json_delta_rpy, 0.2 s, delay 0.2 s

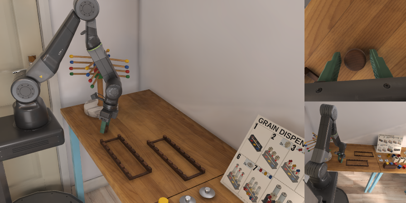R 369 -118 24, -18 17 -97, 70 71 0, 50. Camera -113 -1326 800, 48 76 -44, 85 -52 2

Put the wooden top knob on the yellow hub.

{"arm": {"position": {"x": 0.0, "y": -0.5, "z": 5.5}, "grip": 0.27}}
